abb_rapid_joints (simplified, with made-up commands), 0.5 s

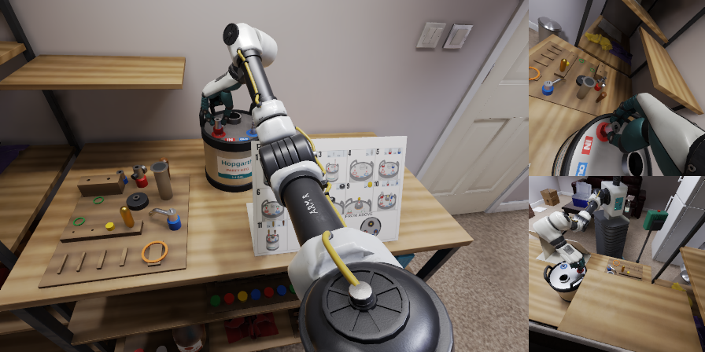R joints 67 48 57 57 -101 -45, 542 -566 237, 0 0 -100, 88 48 0, 14, tips 15 32 124, 24 61 125, 6 60 125, -10 41 58, -22 41 52. Torso joints 282. Base. Head -56 38. Camera 83 -78 609, 38 -65 -65, -83 -56 7
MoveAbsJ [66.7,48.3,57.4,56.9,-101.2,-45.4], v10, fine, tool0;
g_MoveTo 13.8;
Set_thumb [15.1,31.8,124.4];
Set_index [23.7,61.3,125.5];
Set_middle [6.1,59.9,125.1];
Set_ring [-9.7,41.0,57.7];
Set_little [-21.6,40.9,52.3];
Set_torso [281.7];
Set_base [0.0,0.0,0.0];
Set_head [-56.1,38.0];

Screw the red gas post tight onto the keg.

MoveAbsJ [48.7,48.5,83.9,35.4,-93.6,11.5], v300, fine, tool0;
g_MoveTo 0.0;
Set_thumb [15.4,42.5,121.5];
Set_index [22.7,56.9,124.4];
Set_middle [6.0,55.6,124.1];
Set_ring [-10.6,42.4,55.8];
Set_little [-21.5,41.5,50.9];
Set_base [0.2,-0.2,0.0];
